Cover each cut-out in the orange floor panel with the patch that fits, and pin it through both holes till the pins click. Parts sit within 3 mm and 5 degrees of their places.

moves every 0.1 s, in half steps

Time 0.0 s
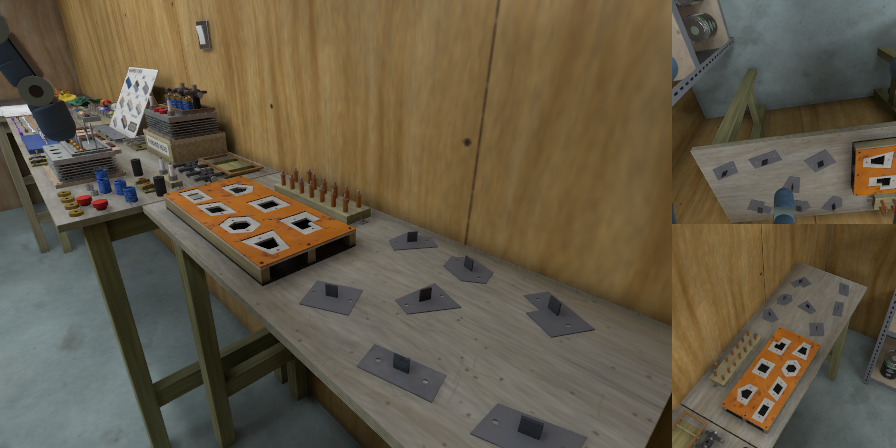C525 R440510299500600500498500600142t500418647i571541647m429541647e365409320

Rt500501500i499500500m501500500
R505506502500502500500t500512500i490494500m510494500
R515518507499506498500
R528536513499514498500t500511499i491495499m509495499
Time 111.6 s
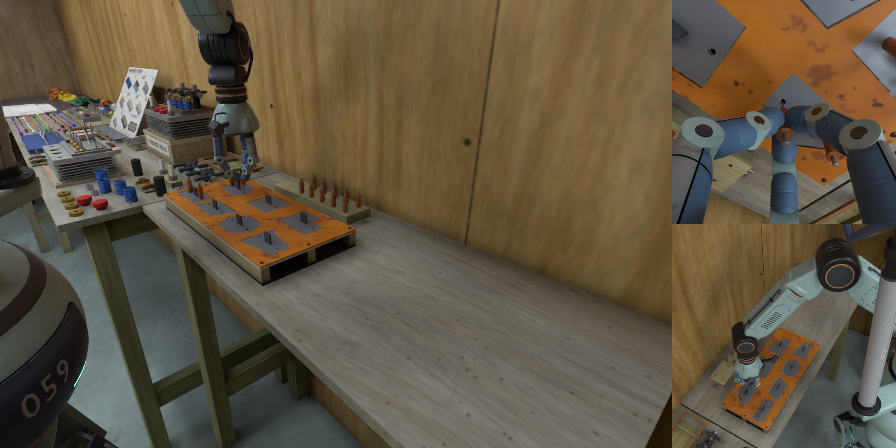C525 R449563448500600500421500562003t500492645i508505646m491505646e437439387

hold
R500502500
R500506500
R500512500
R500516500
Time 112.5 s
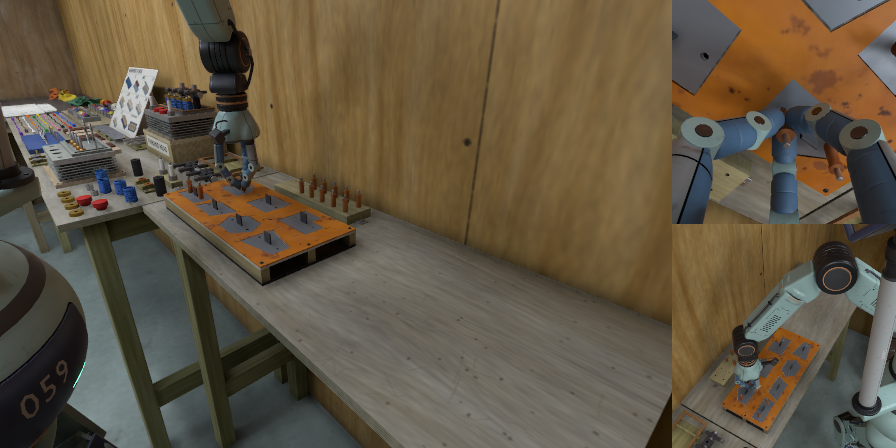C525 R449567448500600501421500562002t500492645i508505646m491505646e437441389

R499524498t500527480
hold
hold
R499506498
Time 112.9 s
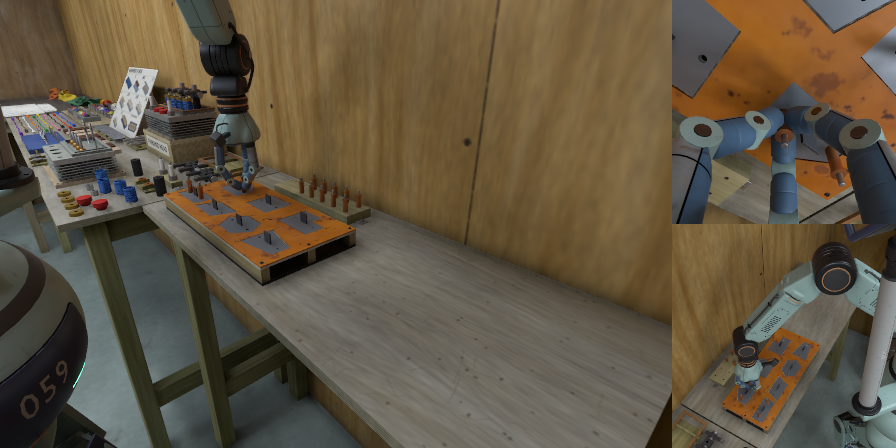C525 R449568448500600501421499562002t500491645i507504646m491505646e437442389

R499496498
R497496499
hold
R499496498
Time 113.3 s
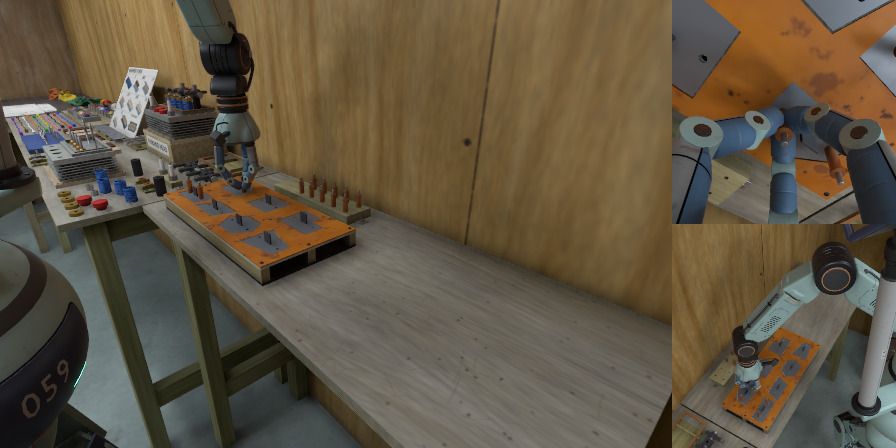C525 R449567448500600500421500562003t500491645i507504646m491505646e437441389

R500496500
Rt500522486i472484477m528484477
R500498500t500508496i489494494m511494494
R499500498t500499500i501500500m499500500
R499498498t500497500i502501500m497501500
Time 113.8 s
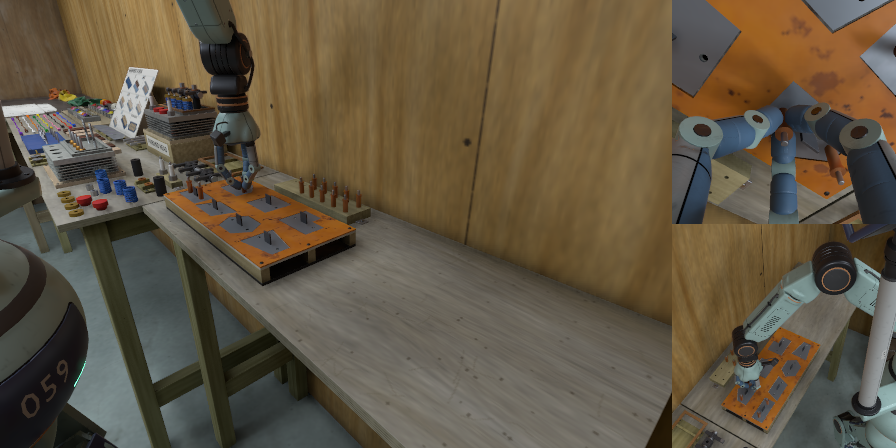C525 R449567448500600500421500562005t500490646i508505647m490505646e437441389

R500496500t500495499i504502499m496502499
R500484500t500492500i508505500m494504500
R500470500
R504452500t500496501i505503501m497503501
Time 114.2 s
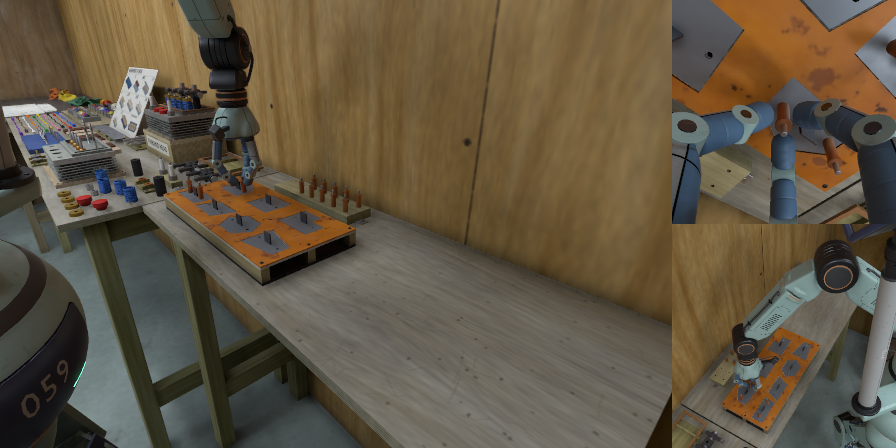C525 R449564448500600500421500562019t500482646i515509646m484509646e437439388

R514440503500498500500i502501500
R540450509500490500500
R568470515500482500500
R589492520500472500500
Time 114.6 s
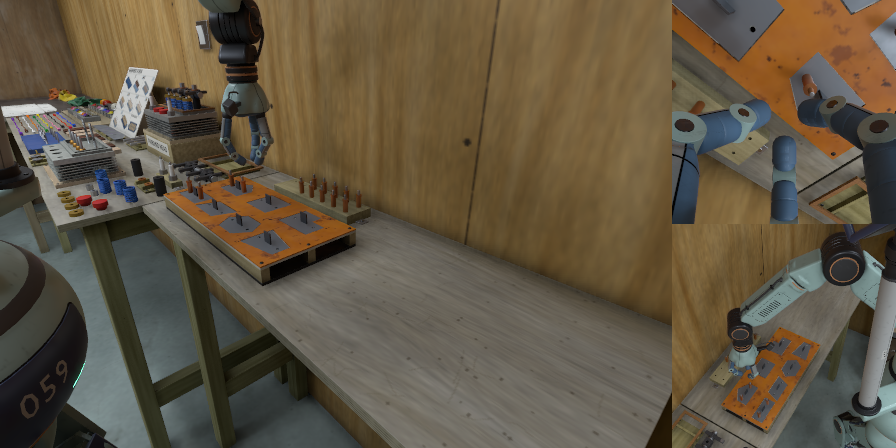C525 R457553450500600501417499556022t500481646i517510646m483510647e439437384

R593508520499464498500
R588522518499462498500
R575530517500464500500
R551532511500474500500
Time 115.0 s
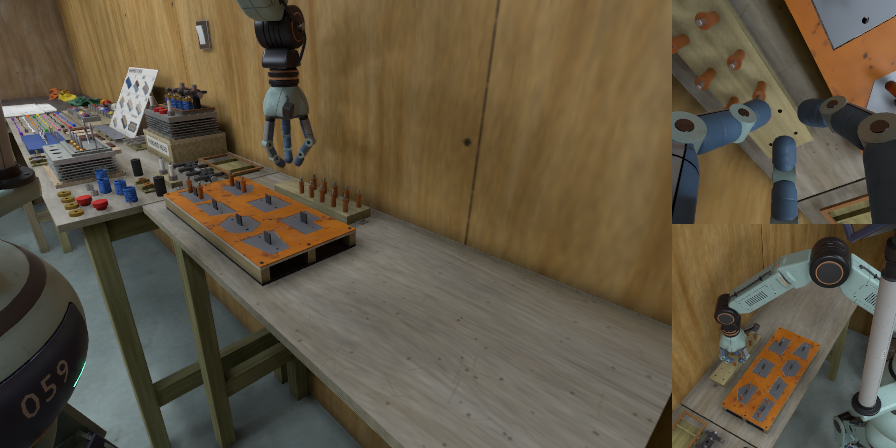C525 R476557454499600500405499532023t500481646i517510646m483510647e448446387

R527528505499484498500
R510516503
hold
hold
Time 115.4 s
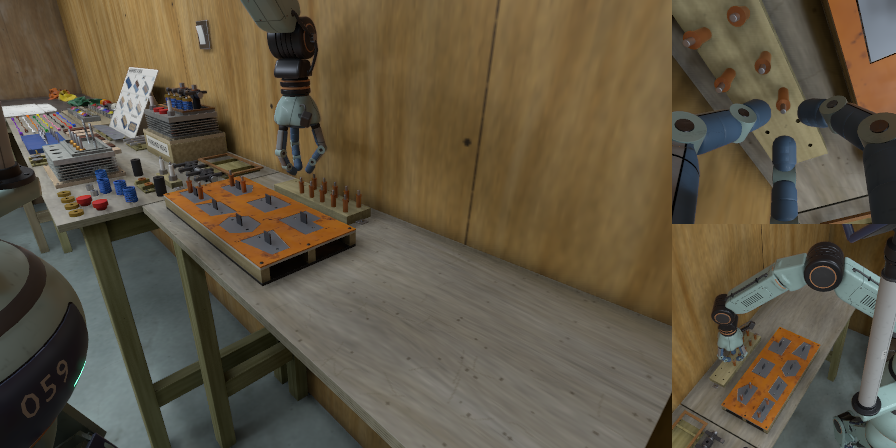C525 R480561455500600500403500525023t500481646i517510646m483510647e450450389

hold
R500512500
R500524500
R501534502
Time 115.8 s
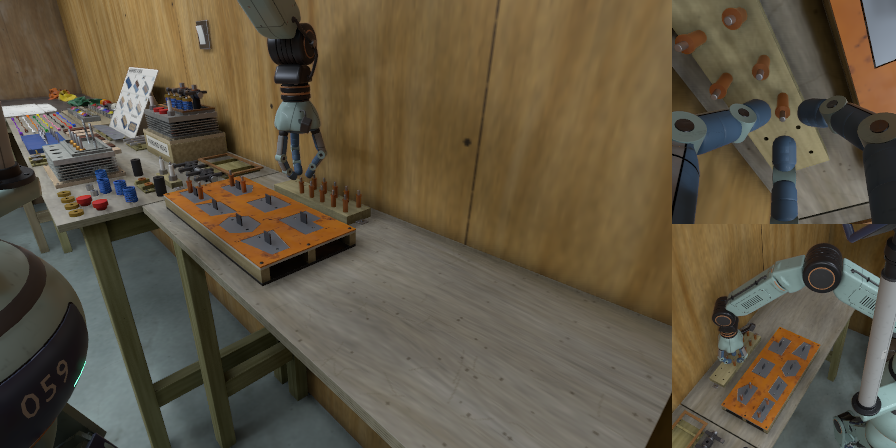C525 R479564455500600500403500525023t500481646i517510646m483510647e450452389

R501536502t500504500i496498500m504497500
R500532500
R500522500t500504500i496498500m504497500
R500512500t500504500i496497500m505497500
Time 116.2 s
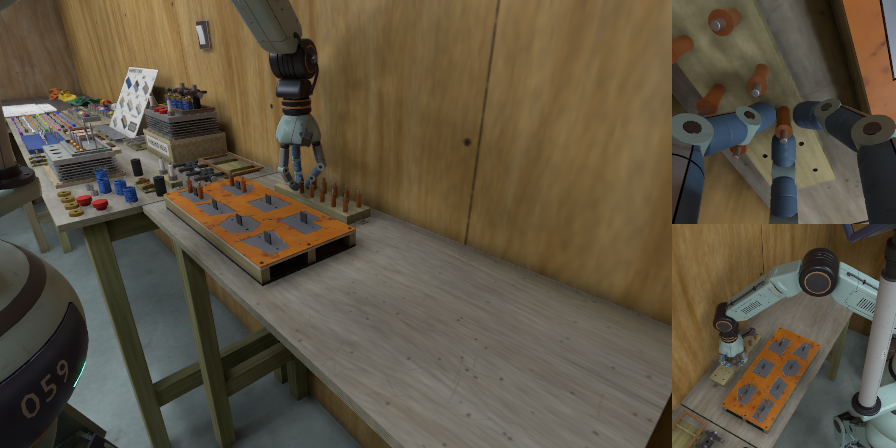C525 R480570455500600500403500525015t500485646i514508646m487507647e451455391

Rt500504500i496497500m505497500
Rt500504500i496497500m505497500
Rt500504500i496498500m505497499
Rt500505498i493496497m508496496
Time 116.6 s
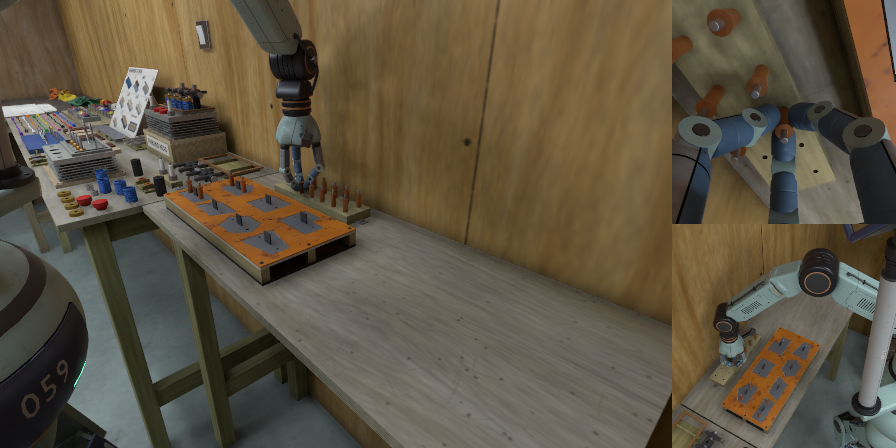C525 R480570455500600500403500525007t500488647i510506647m490505648e451456391

Rt500516491i479488485m522487484
R500498500t500526481i467481470m533481469
R500484500t500527480i467481468m534481467
R499466498t500521486i473485478m528484477
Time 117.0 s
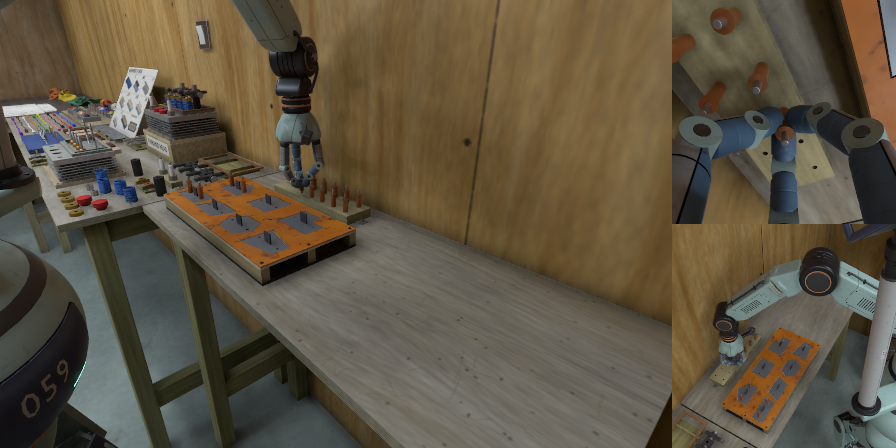C525 R480568455500600500403500525003t500491645i508505646m492505646e451455391

R489448493t500519488i475485479m527485478
R475438486
R448448468500498500500
R421466455
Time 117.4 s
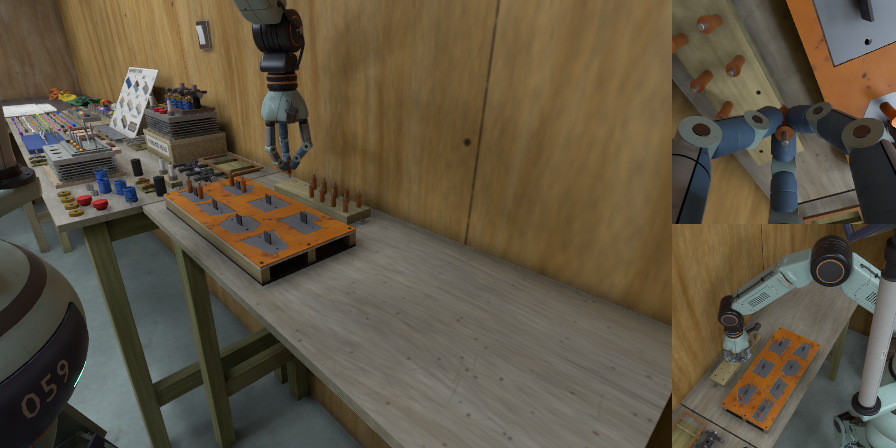C525 R474558451500600500403500525003t500490645i509505646m492504646e447444386

R408480449500496500500
R405490446t500522485i471483475m530483474
R405498446499496503500t500525483i469482471m533482470
R407506445499496503500t500527480i466480466m535480465
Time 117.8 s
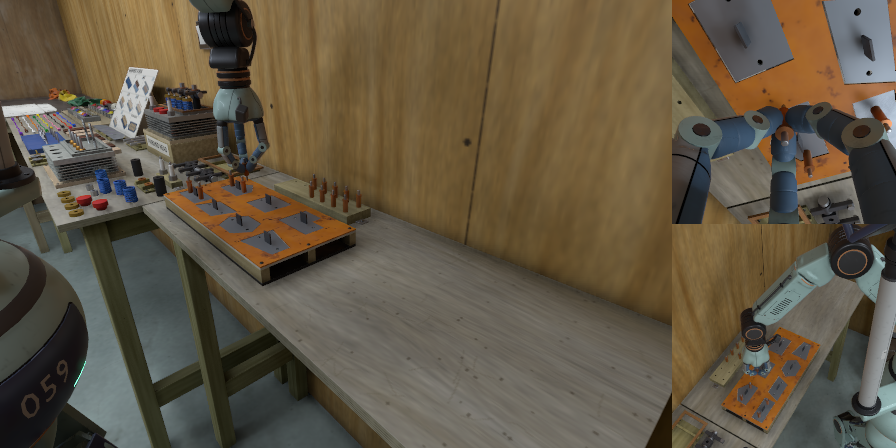C525 R451555439500600500402500522003t500491645i508505646m492504646e438432379

R410516448498496501500i466480467
R421524455
R446530471501498502500t500525483i468481471m533481469
R473530485t500522486i471483475m530483474
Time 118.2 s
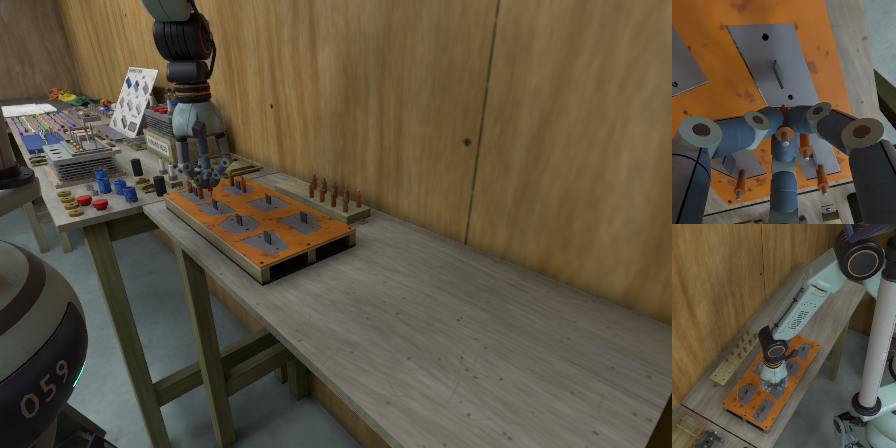C525 R436561430500600501402500520003t500491645i508505646m492504646e432428378

R492520495t500519489i475485480m527485479
Rm527485478
R500500500t500519488
hold
R500500500
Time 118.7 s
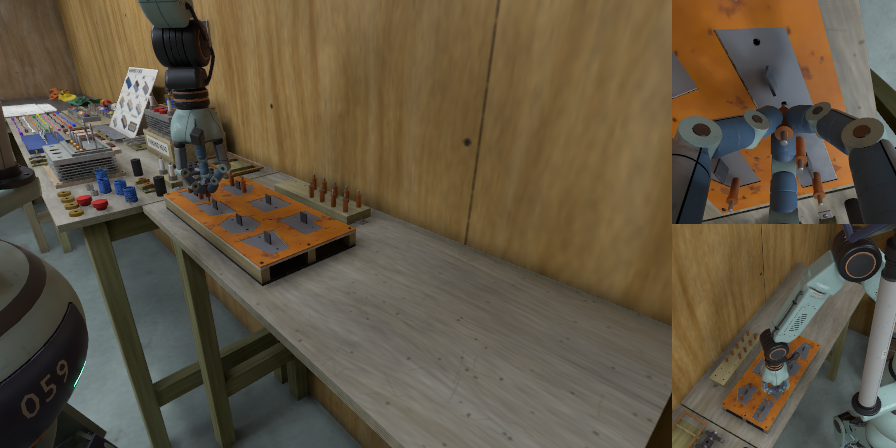C525 R436562430500600501402500520003t500490645i509505646m492504646e432429379

R499502503
R498506505
R497512503
R499516503
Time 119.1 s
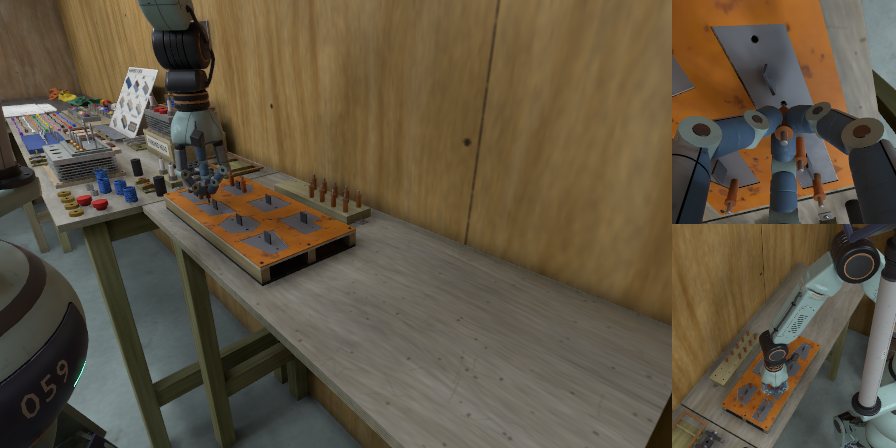C525 R435564431500600501402500520003t500490645i509505646m492504646e432430380

R500518500
R502520499
R500522500t500522485i472483475m530484474
R499522498t500525482i469482471m533482470
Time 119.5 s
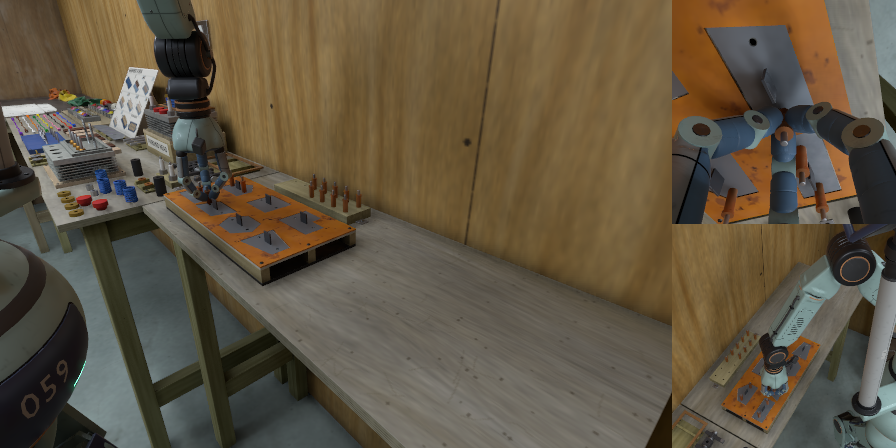C525 R436567431500600501402500520003t500490645i509505645m492504646e432432382

R499520498t500527480i466480467m535481466
Ri467480468
Rm535480466
Ri467481468
hold
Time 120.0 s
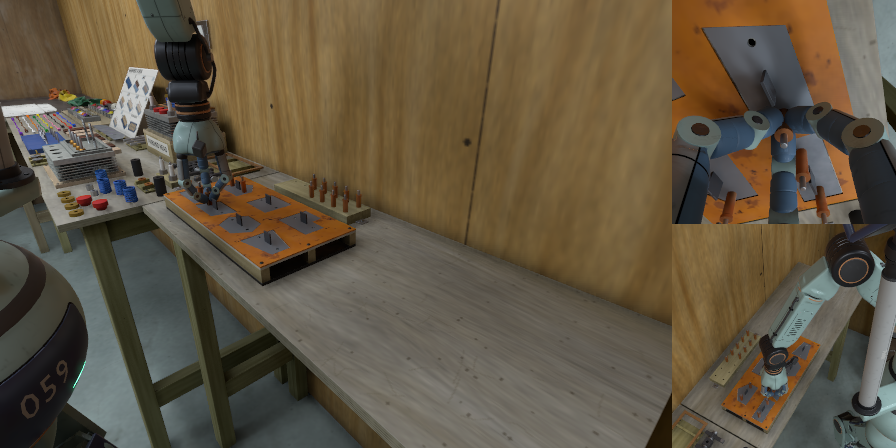C525 R436568431500600501402500520002t500491645i508505645m492504646e432432383

R500504496
R500496496
R499496498
hold
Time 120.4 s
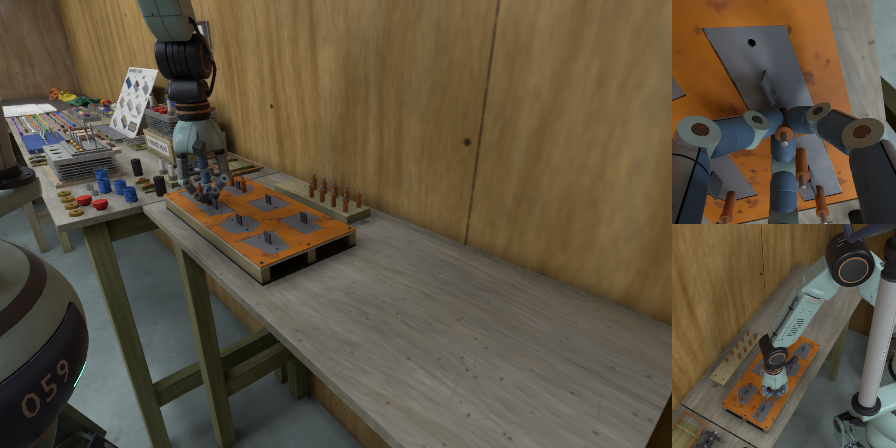C525 R435568431500600501402500520003t500491645i508505645m492504646e432432382

hold
R501500497t500521486i473484477m529484476
Rt500508496i490494494m511494494
Rt500499500i501500500m499500500
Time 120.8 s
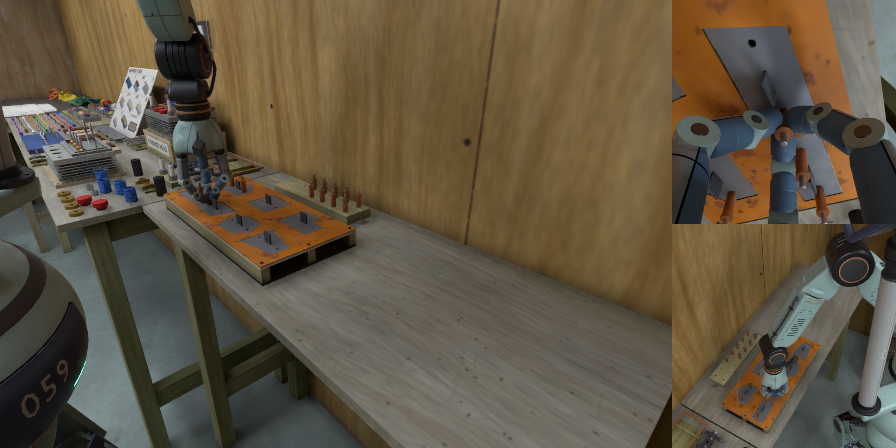C525 R436567431500600501402500520004t500490645i509505645m491504646e432432382

R499496498t500497500i502501500m498501500
R499482498t500495500i504502500m496502500
R502466499t500492500i507504500m493505499
R508446503t500491501m493505499
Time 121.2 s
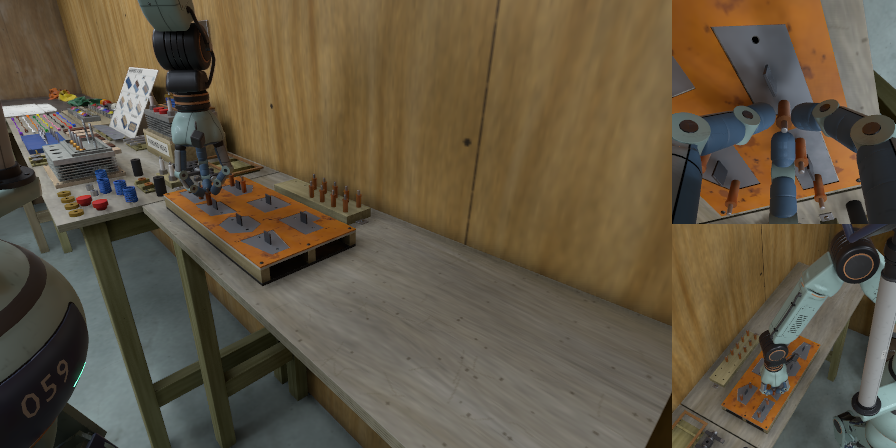C525 R436562431500600501402500520017t500483645i514508646m486508646e432430380

R519434510t500496501m495504500
R545442528i502501501m498501501
R572462543498502501500m500500501
R588480552
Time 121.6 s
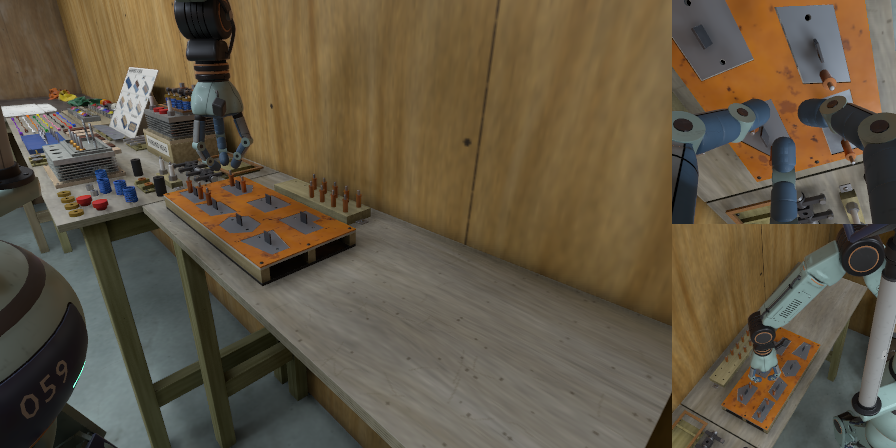C525 R447551438499600500402499521024t500480646i517510646m482510647e434427376

R593490555499502498500
R591500553501504497500m501500500
R591506553
R591514555500502500500
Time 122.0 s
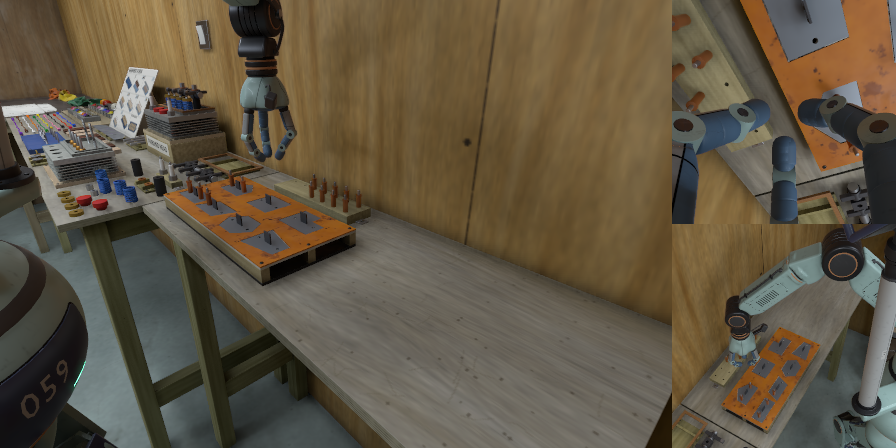C525 R467552449500600500403500523023t500480646i517510647m483510647e442436382

R591520553500502500500
R585528549501504497500
R574534543
R550534530
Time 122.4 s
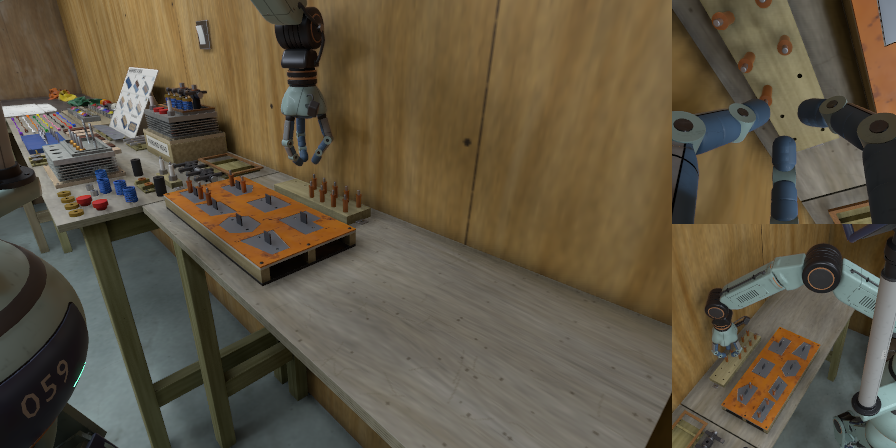C525 R484558459500600500403500525023t500480646i517510647m483510647e451452390

R527530515
R508518505
hold
hold
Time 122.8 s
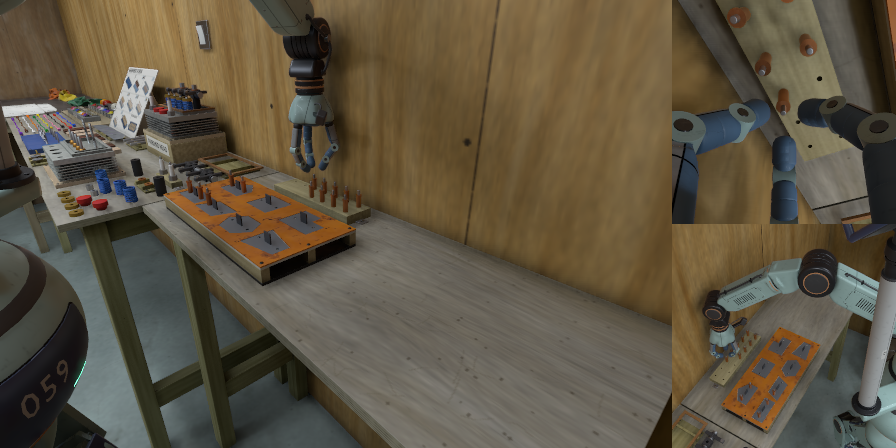C525 R486561460500600500403500525023t500480646i517510647m483510647e452457392

hold
R501510502
R501522504
R501534502
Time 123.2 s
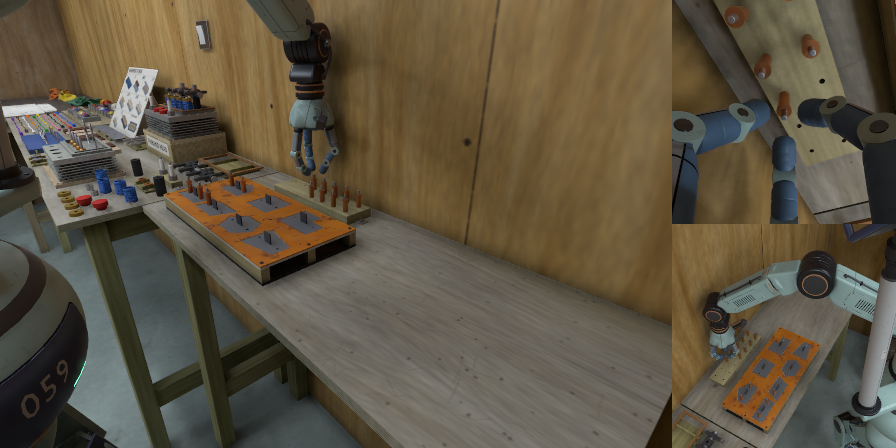C525 R487563461500600500403500525023t500480646i517510647m483510647e453459392

R501538502t500504500i496497500m505497500
R500532500
R500522500t500504501i496497500
R500512500t500504501i495497500m505497500
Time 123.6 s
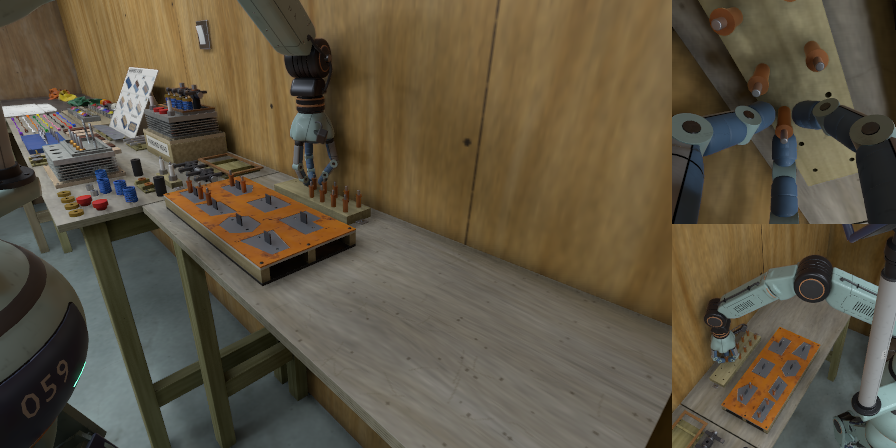C525 R487570461500600500403500525014t500484647i513507647m488507647e454463394

Rt500505500i495498500m505497500
Rt500506500i495498500m505497500
Rt500506500i497499500
Rt500505497i492496495m508495495
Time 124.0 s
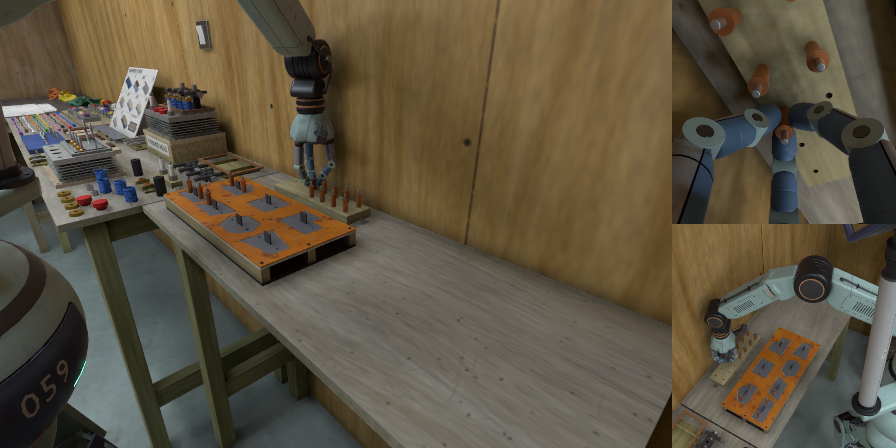C525 R487570461500600500403500525007t500489648i510506648m490506648e454463394

Rt500517489i477487483m523487482
R500498500t500527480i466480469m534480468
R500484500t500530478i464479465m537479464
R499468498t500529479m536480465
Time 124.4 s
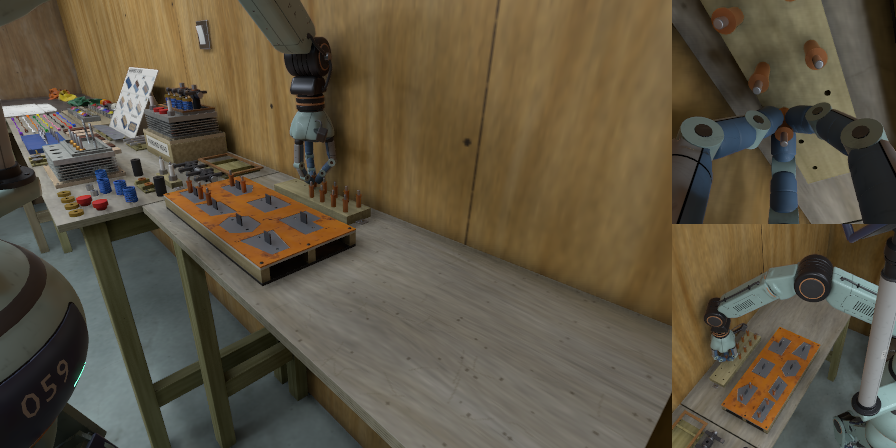C525 R487568461500600500403500525003t500491646i508505646m492504646e453462394

R493450492500502500500t500528479i465479466
R481440484500504500500
R460446462500508500500
R440462442499514503500
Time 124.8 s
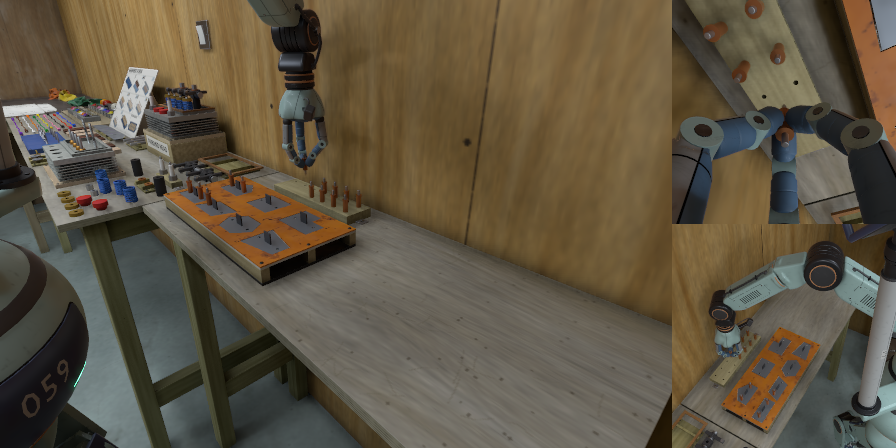C525 R482558457501600501404500528003t500491645i508505646m492505646e450450388

R429476431499518503500
R426486428498522501500
R424492428498524501500
R423498426498524501500
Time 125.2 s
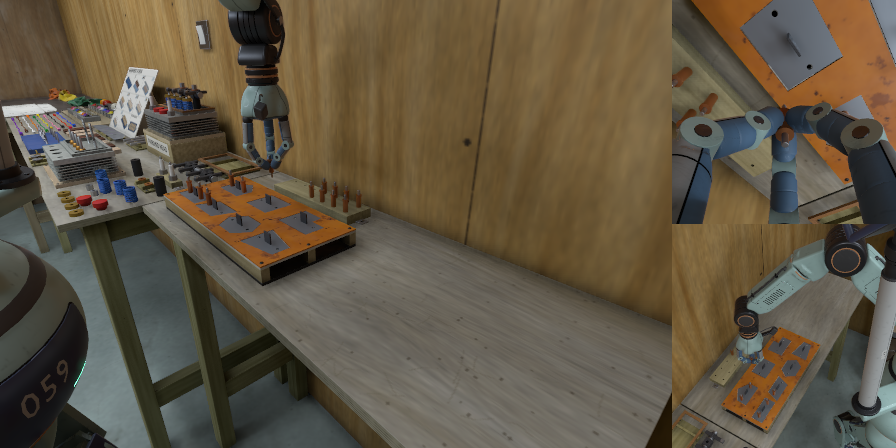C525 R464554439501600500411500545003t500491645i508505646m492505646e443434379

R423504426501524502500
R426510429501524502500
R430520434498522501500
R440528442498518501500
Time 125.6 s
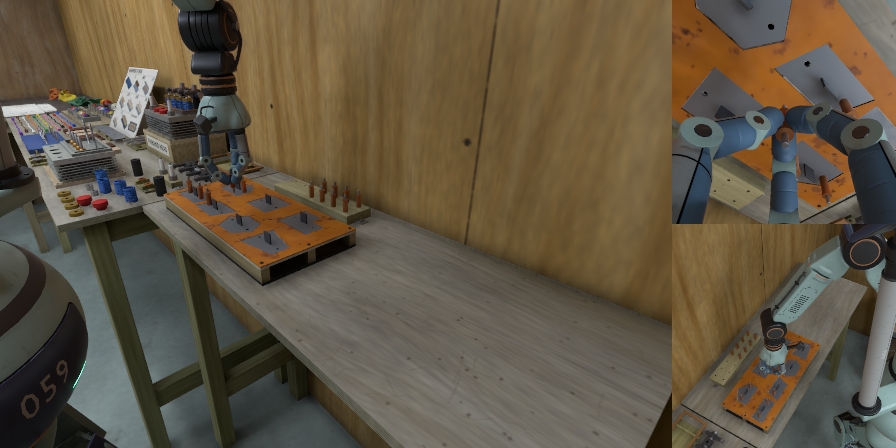C525 R448558424501600500419500559003t500491645i508505646m492505646e437426373

R459532460499510503500
R480530482499504503500
R493520494
hold
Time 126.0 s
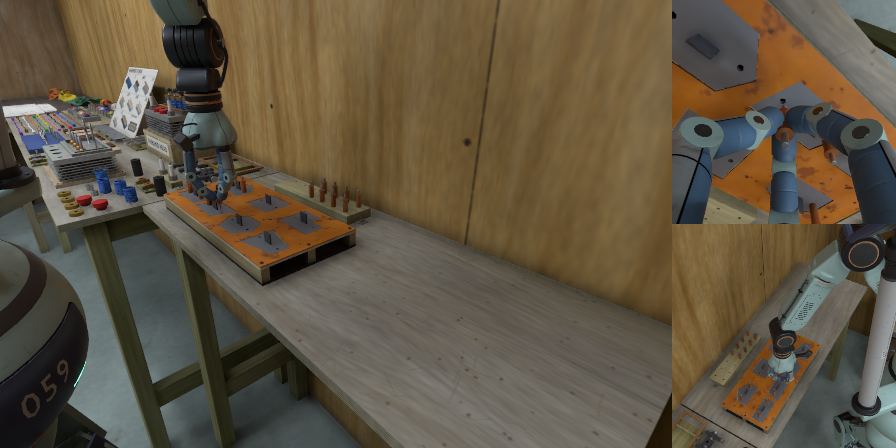C525 R444563420500600500421500562003t500491645i508505646m492505646e436426374

hold
hold
R503504501
R503508501
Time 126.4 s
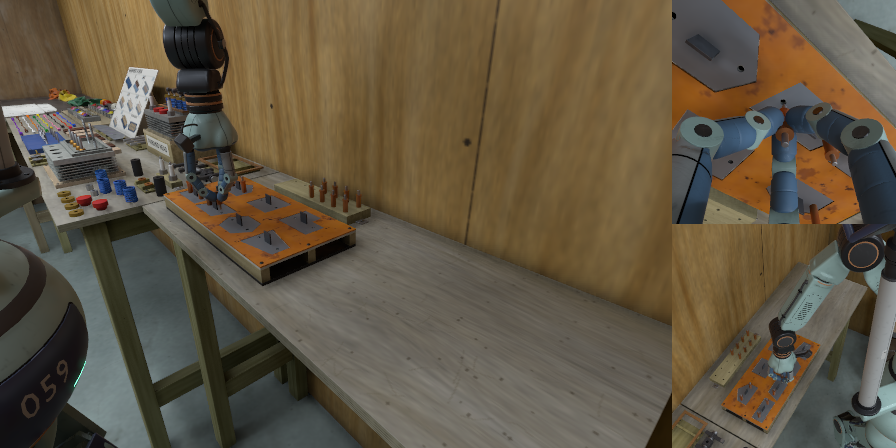C525 R444563420500600500421500562003t500491645i508505646m492505646e436427374

R502512499t500527480m537480464
R500516500
R500518500
R500520500
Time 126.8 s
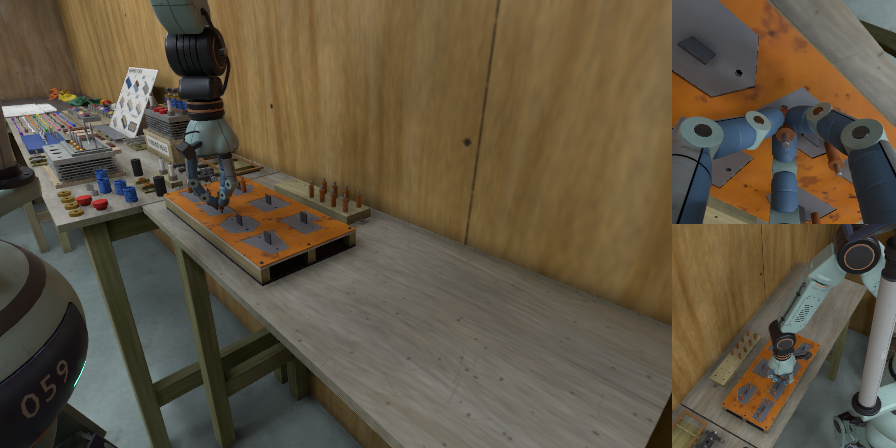C525 R444566420500600500421500562003t500491645i508505646m492505646e437428376

R500522500
R499524498
Rt500527480i465479466m535479465
hold
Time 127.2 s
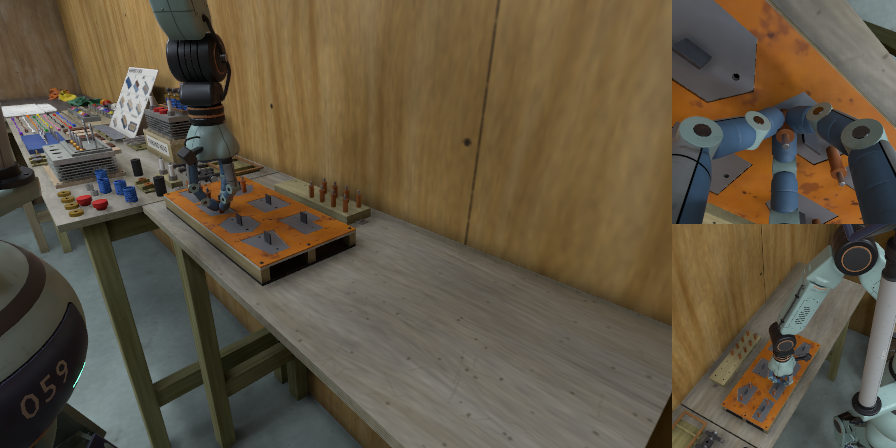C525 R444568421500600501421499562002t500491645i508505646m492505646e438430377

R499514498
hold
R499512498
R499504498
R499496498
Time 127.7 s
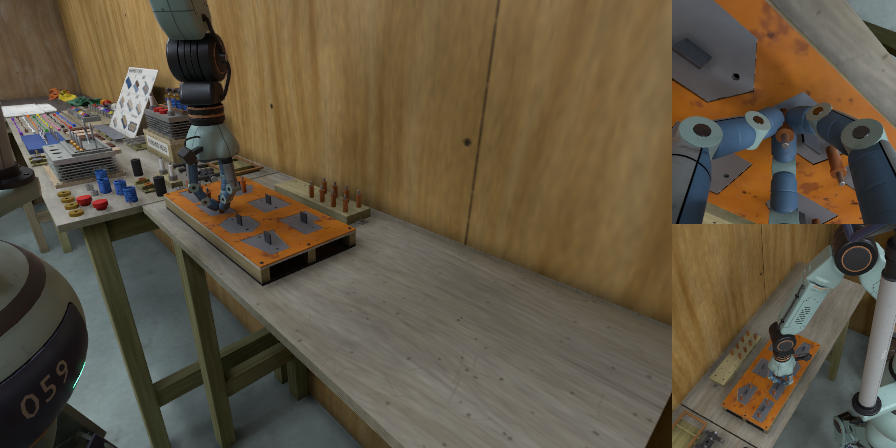C525 R444568420500600501421499562002t500491645i508505646m492505646e438430377

R499496498
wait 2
R499498498t500515491i480488486m521488485
R499500498t500499500i499500500m501500500
Rt500498500i502501500m498501500
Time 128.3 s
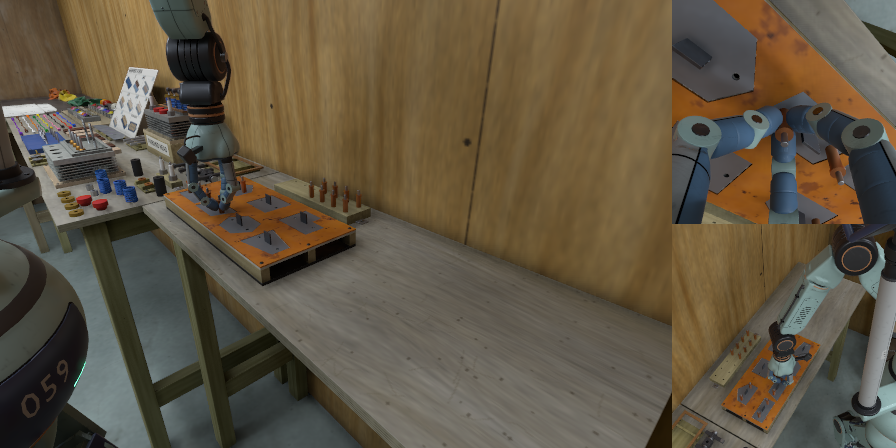C525 R444567420500600500421500562005t500489645i509506646m490505647e438429377

R500496500t500496500i503502500m497502500
R500482500t500493500i507504499m493504499
R502464499t500492501i508504500m493504500
R508446503t500495501i505502500m495503500
